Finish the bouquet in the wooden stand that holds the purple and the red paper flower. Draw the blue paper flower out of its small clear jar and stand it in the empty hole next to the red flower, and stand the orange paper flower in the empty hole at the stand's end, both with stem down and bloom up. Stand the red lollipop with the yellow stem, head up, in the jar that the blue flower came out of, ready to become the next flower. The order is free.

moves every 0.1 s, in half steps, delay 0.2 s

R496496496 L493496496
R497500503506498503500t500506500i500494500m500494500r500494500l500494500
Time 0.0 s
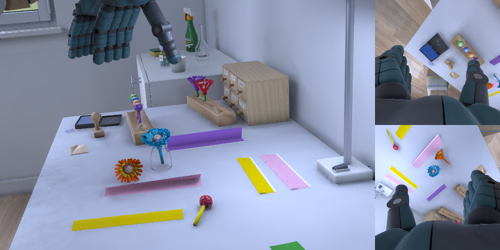C516 R471531520500600501420500560157t500404681i543593684m514593684r486593684l457593684e433417461 L427543637500600500580500440156t500597680i543407683m514407683r486407683l457407683e355495597

R500506514514496506500t500511500i500489500m500489500r500489500l500489500
R504514527525492512500t500511500i500489500m500489500r500489500l500489500
R508522540537490515500t500510499i500489500m500489500r500489500l500489500
R512524541545492512500t500509499i500489500m500489500r500489500l500489500
R512524538549494511500t500510499i500489499m500489499r500489499l500489499
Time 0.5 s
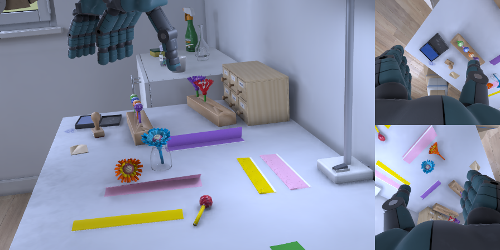C516 R471533524495599511418489557145t500413681i543583684m514583684r486583684l457583684e436420460 L427543637500600500580500440156t500597680i543407683m514407683r486407683l457407683e355495597

R507520533549496511500t500510499i500490499m500490499r500490499l500490499
R500516525545500509500t500510500i500489500m500489500r500489500l500489500
R486512520545504509500t500511500i500488500m500488500r500488500l500488500 L490498498
R474508517544508511500t500511500i500488500m500488500r500488500l500488500
R466502514542512512500t500511500i500488500m500488500r500488500l500488500
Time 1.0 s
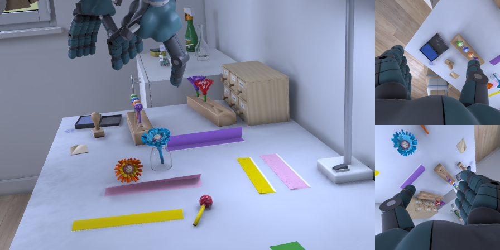C516 R474541537482582554419457539112t500427681i543565684m514565684r486565684l457565684e444432451 L427543637500600500580500440156t500597680i543407683m514407683r486407683l457407683e355495597

R459496512541514513500t500511500i500488500m500488500r500488500l500488500
R456488512538518513500t500511500i500489500m500489500r500489500l500489500
R456482512538522513500t500511500i500495500m500495500r500495500l500495500
R459478506534524512500t500511500i500496500m500496500r500496500l500496500
R466476502531528509500t500503500e497546448
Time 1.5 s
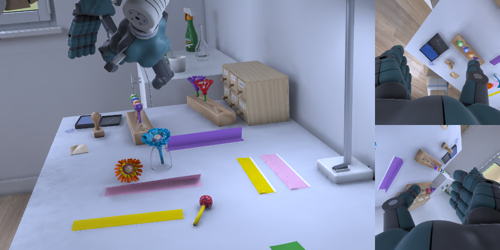C516 R467542542482557580429436529083t500440681i543549684m514549684r486549684l457549684e448445439 L427543637500600500580500440156t500597680i543407683m514407683r486407683l457407683e355495597

R473480498525530506500t500510498i500493499m500493499r500493499l500493499e496536465
R479486493518530505500t500504500i500499500m500499500r500499500l500499500e497518483
R483496486510528502500t500508499i500498500m500498500r500498500l500498500e495524477
R485506481501522496500t500501500i500502500m500502500r500502500l500502500e495518480
R489514477494512491500i500502500m500502500r500502500l500502500e509474533
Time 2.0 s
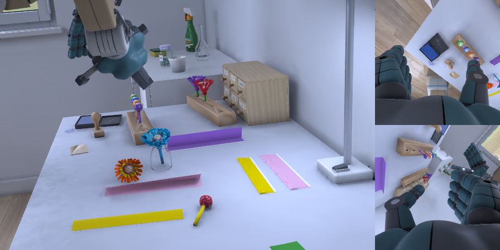C516 R460540545504533594443423529066t500451680i543543683m514543683r486543683l457543683e447456427 L426543637500600500580500440156t500597680i543407683m514407683r486407683l457407683e355495597

R490522479487502487500
R492530483483492483500
R496544484482482478500
R497550483481476477500
R496546487481474480500
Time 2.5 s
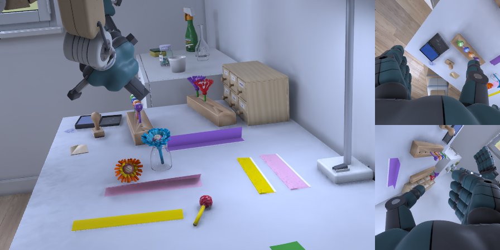C516 R459548540512540591436433538067t500453680i543545683m514545683r486545683l457545683e449451435 L426543637500600500580500440156t500597680i543407683m514407683r486407683l457407683e355495597

R497534489485478484500
R497520491490486490500
R497508494496492496500 L493496496
hold
R497496497499500499500
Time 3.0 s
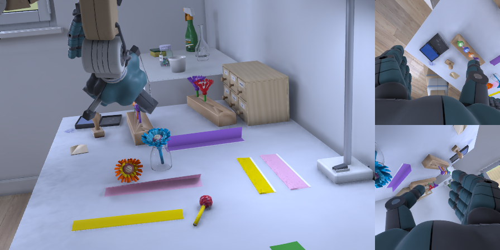C516 R459559537501550587420448531067t500453680i543545683m514545683r486545683l457545683e453446458 L427543637500600500580500440156t500597680i543407683m514407683r486407683l457407683e355495597

R497494500
hold
hold
hold
hold
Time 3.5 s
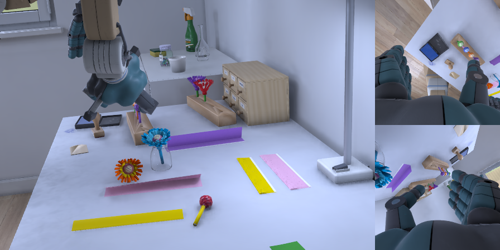C516 R459560537501551586420449531067t500453680i543545683m514545683r486545683l457545683e453446459 L427543637500600500580500440156t500597680i543407683m514407683r486407683l457407683e355494597

R496492496
R496490496
R496490496
hold
hold
hold
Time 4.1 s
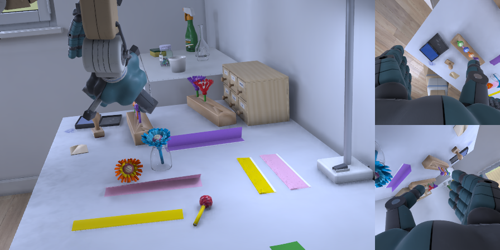C516 R459559537501551586420449531067t500453680i543545683m514545683r486545683l457545683e453446457 L427543637500600500580500440156t500597680i543407683m514407683r486407683l457407683e355494597

R497488497e501492521 L492490497
R497474497e501478521 L493476496e503464497
R497456497e500464520 L493460496e504446496
R497446497e498454510 L492448494e504432496
R497442497e497454500 L492444497e504426496
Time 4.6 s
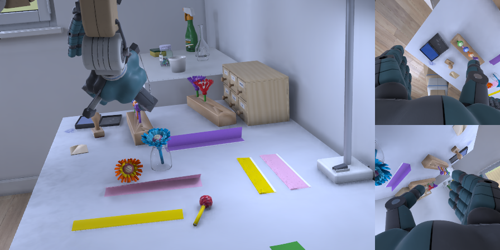C516 R459557537501551586420449531067t500453680i543545683m514545683r486545683l457545683e453444456 L427541637500600500580500440156t500597680i543407683m514407683r486407683l457407683e355493597

R497448497e500456511 L492452497e504430496
R497452497e501456524 L493456496e504434496
R497456497e502456531 L493458496e504436496
R497460497e505456545 L492462497e504440496
R497472497e507464568 L492476497e504448496
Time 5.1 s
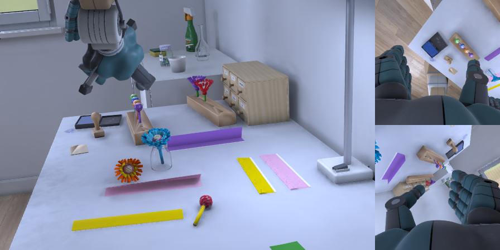C516 R459544537501551586420449531067t500453680i543545683m514545683r486545683l457545683e452432453 L427528637500600500580500440156t500597680i543407683m514407683r486407683l457407683e355479597

hold
hold
L492498494
hold
hold
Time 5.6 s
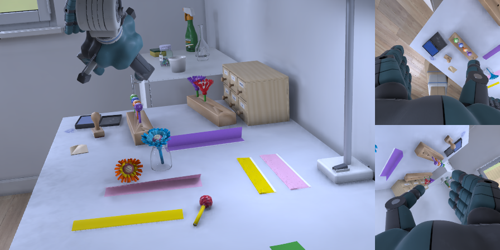C516 R459539537501551586420449531067t500453680i543545683m514545683r486545683l457545683e452425460 L427523637500600500580500440156t500597680i543407683m514407683r486407683l457407683e355472596

hold
R496494499
R494496494
R490496487499500501500
R488498481499500504500
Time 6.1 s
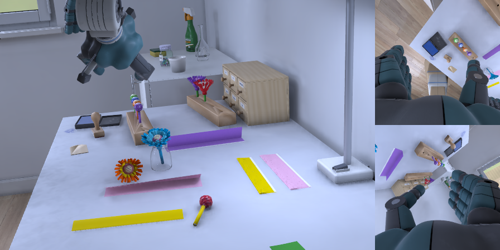C516 R459539537501551586420449531067t500453680i543545683m514545683r486545683l457545683e452425459 L427523637500600500580500440156t500597680i543407683m514407683r486407683l457407683e355472596

R486500477497500506500
R483502474497498506500
R482502473497498506500
R481506469496500507500
R477506464494500506500
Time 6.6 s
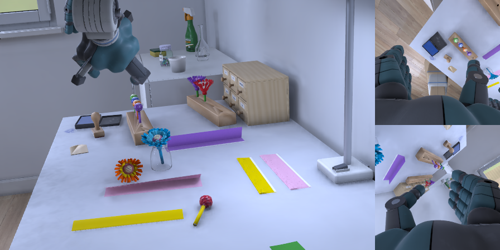C516 R456541532499552585421447531067t500453680i543545683m514545683r486545683l457545683e452427450 L427523637500600500580500440156t500597680i543407683m514407683r486407683l457407683e355472596

R474508464496498504500
R472510463496498504500
R472512463494500506500
R472512463496500504500e481528443
R472514463496500501500e480528450
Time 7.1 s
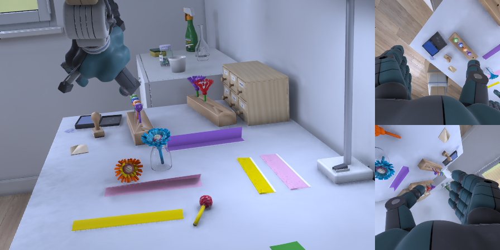C516 R450545523495555583424444533067t500453680i543545683m514545683r486545683l457545683e448433433 L427523637500600500580500440156t500597680i543407683m514407683r486407683l457407683e355471596

R474518464494502500500e477534447
R476518470494504500500e470540443
R479518473493504498500e464548440
R483520474493506496500e460554441
R488520479494508494500
